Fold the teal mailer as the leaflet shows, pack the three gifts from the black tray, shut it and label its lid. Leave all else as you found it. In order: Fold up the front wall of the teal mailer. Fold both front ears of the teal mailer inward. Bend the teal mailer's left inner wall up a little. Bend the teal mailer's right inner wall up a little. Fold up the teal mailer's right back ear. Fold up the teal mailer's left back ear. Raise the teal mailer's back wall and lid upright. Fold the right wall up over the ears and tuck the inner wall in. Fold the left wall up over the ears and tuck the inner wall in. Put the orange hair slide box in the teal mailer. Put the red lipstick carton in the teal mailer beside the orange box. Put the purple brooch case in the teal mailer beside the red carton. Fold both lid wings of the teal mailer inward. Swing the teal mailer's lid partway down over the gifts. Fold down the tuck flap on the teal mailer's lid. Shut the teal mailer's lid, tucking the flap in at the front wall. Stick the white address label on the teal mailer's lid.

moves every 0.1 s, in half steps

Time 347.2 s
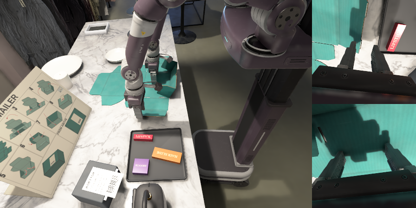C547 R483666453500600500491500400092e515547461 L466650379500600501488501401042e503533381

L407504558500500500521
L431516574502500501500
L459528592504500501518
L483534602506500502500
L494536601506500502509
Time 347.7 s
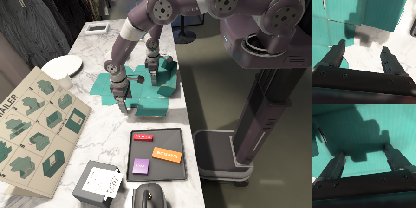C547 R483666453500600500491500400092e515547461 L451655398501600503488503401081e499548392

L500532584506500502500
L501524559
L500510532
L500502513
hold
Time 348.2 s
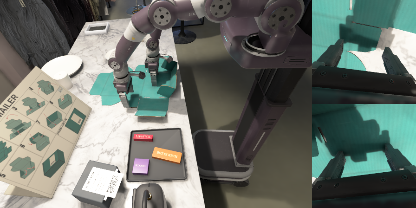C547 R483666453500600500491500400092e515547461 L451660411501600505488505401090e500555399

hold
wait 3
L499500502
hold
hold
hold
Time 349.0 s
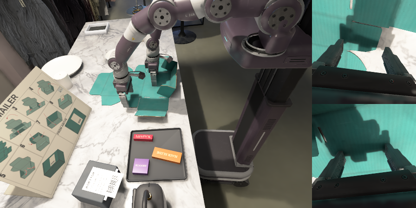C547 R483666453500600500491500400092e515547461 L450660411500600505488505401090e500555399

L503512503
L505524504
L507530504
L504526506
L503516509
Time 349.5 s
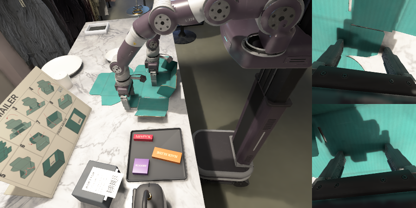C547 R483666453500600500491500400092e515547461 L451666412501600505488505401090e500560400

L503504516
L504502520
L504498520503500499500
L501486515
L502472513
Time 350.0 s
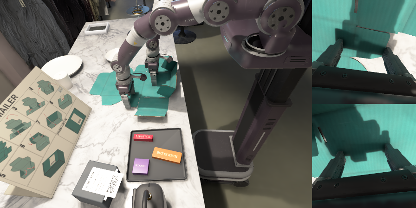C547 R483666453500600500491500400091e515547461 L451665415501600505488505401092e500560402

R504512501499500502503 L503460518
L506458521
L506460525
R503512503498498499500 L507464530502500501488
L507468536
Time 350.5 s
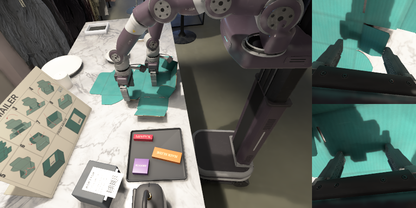C547 R483666453500600500491500400094e515547461 L451655419500600505488505401083e501551404

L509476543503500499472
L504488546505500497500
L505504548511500497482
L507514542520500496500
L505518535526500498491
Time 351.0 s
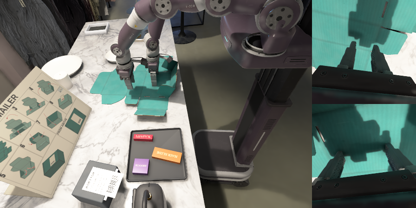C547 R483666453500600500491500400094e515547461 L453654430502599512488513402037e502551408

L503528528528500497500
L503536528524500497500
L503538522515500499500
L501534515508500501500
L501522509
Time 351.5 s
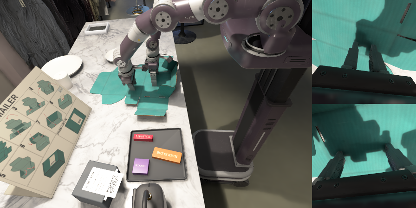C547 R483666453500600500491500400094e515547461 L454663436504596529488529405028e501561406

hold
hold
L500494500
L498478493498500499500
L499462485494500500514
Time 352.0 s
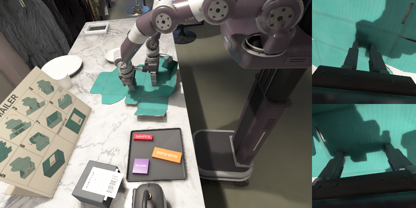C547 R483666453500600500491500400094e515547461 L454662436504596529488529405028e501560406

L499458479485500501500
R503508503 L499460472476500503508
R502492507 L496468461470500503500
R498470514 L497472453467500504496
R492440529499500502500 L504454457472500503500
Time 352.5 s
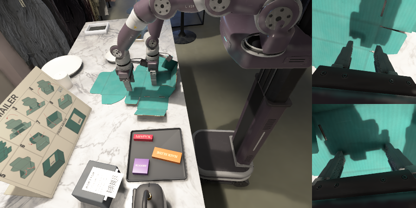C547 R483664455500600500491500400094e515545462 L452653427501600509488509401050e502549407

R495426547499500502473 L518434470480500502505
R504444577 L549446506
R510474602500500500460 L575476540496500501520
R514492618501502498477 L590508553
R514498625503502499472 L587528550499500497513
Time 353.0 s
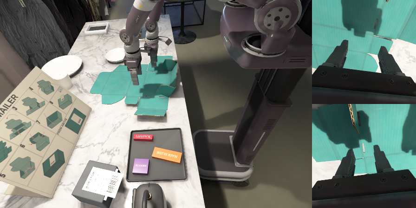C547 R483653475499600499491499400044e516534477 L466644430499600500488500401070e508534413

R516500625 L571542534501500498500
R517500621502502501479 L553544518500500500511
R520504618 L544546508
R523510609 L534544505
R526518587 L524540504
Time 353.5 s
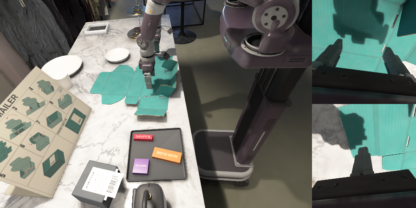C547 R488654506499600499490499401000e519534498 L479656435500600499488499401094e510538420

R527526564 L516536503
R524532542 L508534501
R520534528 L505534497
R516534516 L503532497
R510532508 L503528497
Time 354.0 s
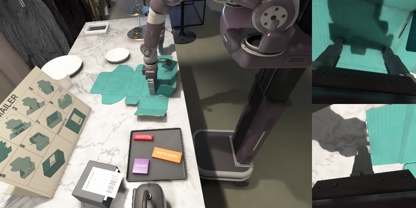C547 R493663517500600499489499401000e520541507 L481665436500600500488500401094e510546421

R503530503 L501516498502500501500
R502528501 L501512496
hold
R499508497
hold
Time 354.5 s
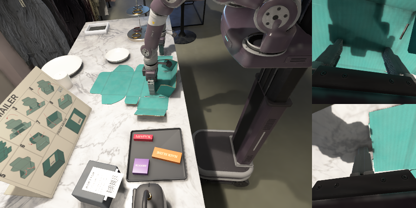C547 R494667518500600500489500401000e519546507 L481666436500600500488500401094e509547421

hold
R506504494500504500500
R514500490500506500500
R514500482
R508498475
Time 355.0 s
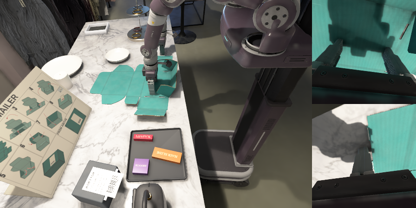C547 R495667517500600500487500401000e520545507 L481666436500600500488500401094e509547421

R501484479
R498468487
R498456487
R498454480
R496456473
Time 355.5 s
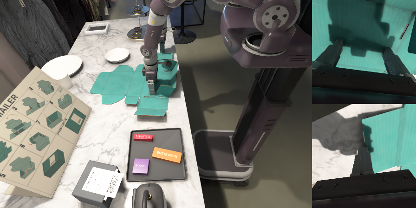C547 R495659514500600500487500401000e520538504 L481666436500600500488500401094e509547421

R494460466
R494466454
R492472442
R491484438
R493498445
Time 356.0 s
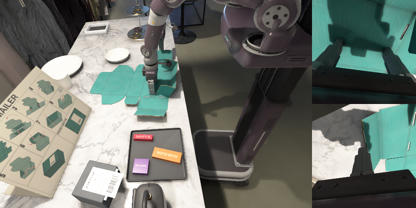C547 R494650504500600501487501401000e521529496 L481666436500600500488500401094e509547421

R497508482
R500498532497500501510
R502492570497500501507
R492490582500500500516
R455492548
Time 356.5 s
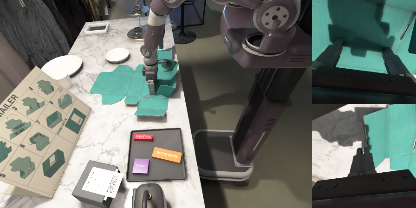C547 R494650510500600499487499401004e522530502 L481666436500600500488500401094e509547421

R414496505502500501533
R395498480
R395502467500500500521
R414514446497500501500
R437528422495500503519
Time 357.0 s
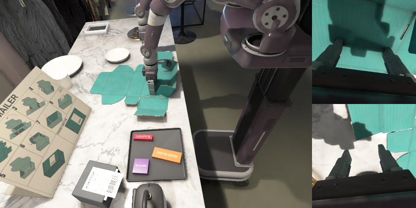C547 R469651508500600499487499401063e514542497 L481666436500600500488500401094e509547421

R457534406495500503500
R467536403495500503508
R478530421495500503500
R485522442
R492510468
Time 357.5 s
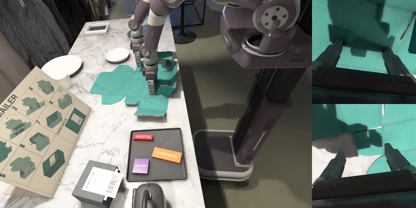C547 R461660488499600495486495401090e510553486 L481666436500600500488500401094e510547421

hold
hold
hold
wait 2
R499500497
hold
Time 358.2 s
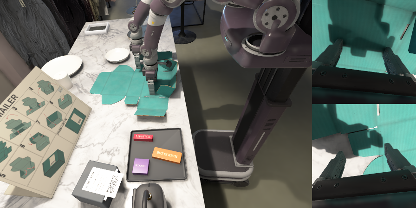C547 R461660486499600495487495401090e510553485 L481666436500600500488500401094e509547421

hold
hold
R497512495
R496524492
R497530491
R498528493
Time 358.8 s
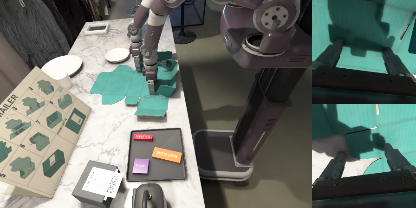C547 R460664485499600495486495401090e509558485 L481666436500600500488500401094e509547421

R499516489
R499504485
R498502480
R498500480
R499488485496500501500
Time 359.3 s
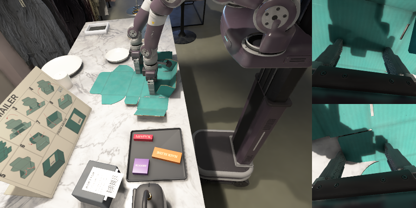C547 R459666482499600496486496401091e509560482 L481666436500600500488500401094e509547421

R500476487494500500500
R501466485491500501500
R499462483489500501500
R500462481487500502500
R499464479485500501500
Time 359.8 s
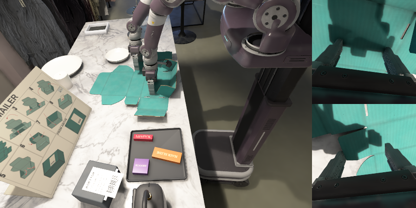C547 R459658480498599489487489401092e510553483 L481666436500600500488500401094e509547421

R500468475485500501500
R499470472485500501500
R497474465485502501500
R494480460487502500486
R495492452491500501500
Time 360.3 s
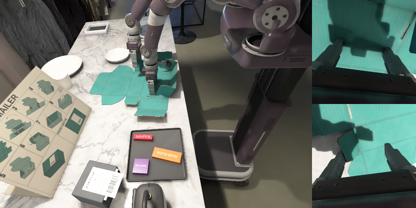C547 R458652474497598479486478403090e510548483 L481666436500600500488500401094e509547421

R494502449493500502460
R496516454493500502465
R495528465491500501479
R497538472
R497544478496500501500
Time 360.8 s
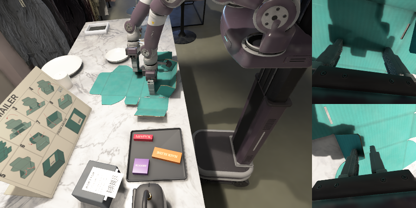C547 R457657463496596472487472405028e510554479 L481666436500600500488500401094e509547421

R499542483
R500534487
R500520494
hold
R501504498
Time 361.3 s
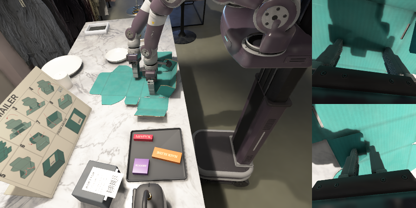C547 R456663460496596471487471405028e509561478 L481666436500600500488500401094e509547421

hold
hold
R500486500507498498506
R500468506515498499500
R501460521517498499500
R505464535518500497505 L503508497
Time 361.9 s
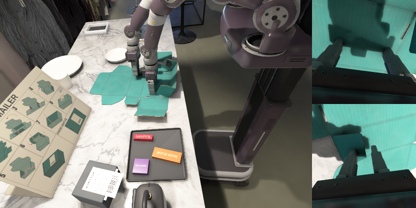C547 R457658462497598479488479403034e509555476 L481666436500600500488500401094e509547421

R506482546522500497500 L501488498
R507500549528500497500 L495464496
R507518542527500496500 L475438492
R508528532518500497500 L458430486
R508534521509500499500 L445450482
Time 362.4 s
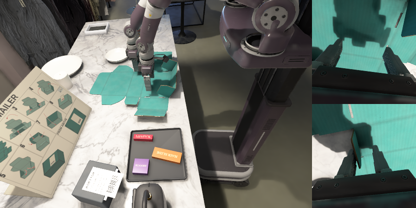C547 R458660473500600498488498401039e509555476 L476656435500600500488500401094e509539418

R504534512 L435478474
R501532504 L427496455503500499500
R500528500 L422502436504500499496
R503516499 L425506421506500500500
L436514420506500500500
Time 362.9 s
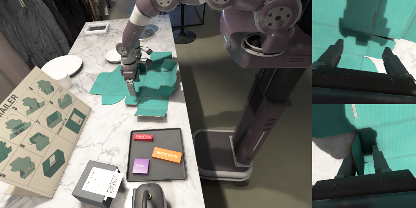C547 R458666475500600499488499401039e509562477 L459654424501600503488503401090e502546407

L458524436
L479530455
L495520477
L500508494
hold
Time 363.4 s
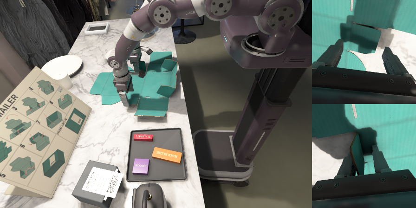C547 R458666475500600499488499401039e509562477 L451659412501600505488505401090e500554400

hold
L500510500
L499524502
L501530503
L501526504501500503500
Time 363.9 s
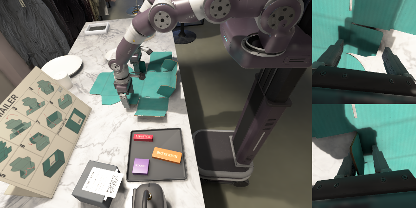C547 R458666475500600499488499401039e509562477 L451663412501600505488505401090e500558400

L501514509
R505508497502500501500 L504504514
L503500518
L503498516
L503486511504500499500
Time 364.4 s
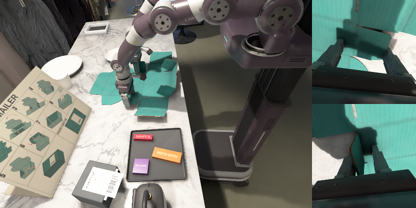C547 R458666475500600499488499401039e509562477 L451665415500600505488505401090e500560402

L503474509509500499500
R505508497500500500503 L503468511511502497500
R504508499500500500503 L502466513513502498500
R505508497 L503464516513500498500
L503466518513500498500
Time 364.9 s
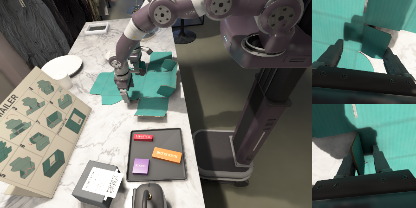C547 R458666475500600499488499401041e509562477 L451658418502599514487514402090e500553400

L504468520513500498500
L505470523513500500500
L506476527509500499500
L504484533504500499483
L505494542504500499500
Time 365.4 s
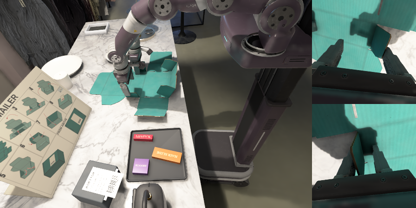C547 R458666475500600499488499401040e509562477 L452651425503597523488523403076e501548401

L506504544506500500464
L508518540507500498500
L506528532507500498484
L505538523506500500500
L504542518506500500500
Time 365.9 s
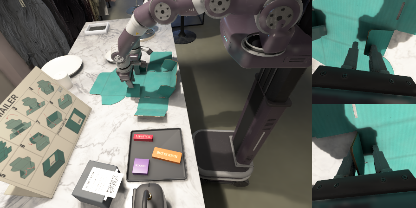C547 R458666475500600499488499401040e509562477 L453656435503596528488528405028e501555405

L504540514
L501532509
L501520504
hold
hold
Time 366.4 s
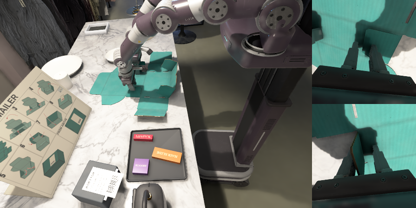C547 R458666475499600499488499401040e509562477 L454663437504596529488529405028e501562406

L500484494493500502506
L499464485484500503508
L497454470482500503500
L497456457480500502508
L495464446474500502500
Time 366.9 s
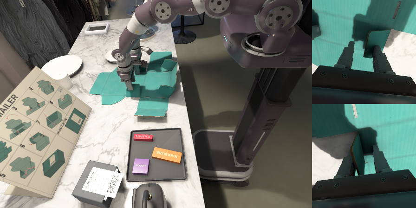C547 R458666475499600499488499401040e509562477 L453656432502598518487518402044e502553407

L495466444470500503503
L508448463476500503500
L525432487484500503509
L553450519
L577482542496500499516
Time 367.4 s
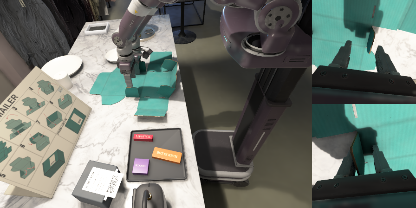C547 R458666475500600499488499401040e509562477 L457643426499600501487501401056e505537410

L586514547
L581532542501500498512
L566542528
R503506497 L552546515500500500510
R501490498 L538544506
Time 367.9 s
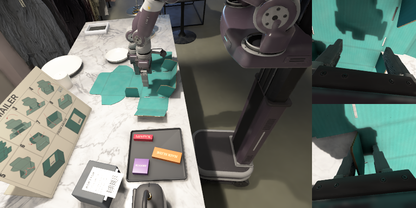C547 R458666475500600499488499401040e509562477 L476652435499600500487500401094e511536418

R494472498503500499497 L528540503
R489456501 L522536503
R489448503 L516532503
R491448503 L510532501
R493456502 L506534500
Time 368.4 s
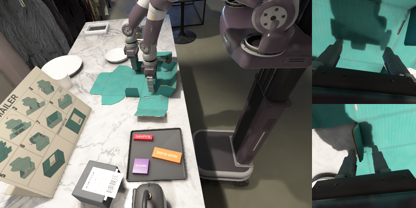C547 R455656475500600500488500401037e509555477 L481662436500600500487500401094e511543421

R497476501 L503532499
R500490500 L501528498
L500516500
hold
hold
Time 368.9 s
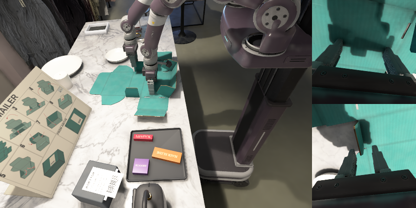C547 R454653475500600500488500401037e509553477 L481666436500600500487500401094e510547421

hold
hold
hold
R501500503
hold
hold
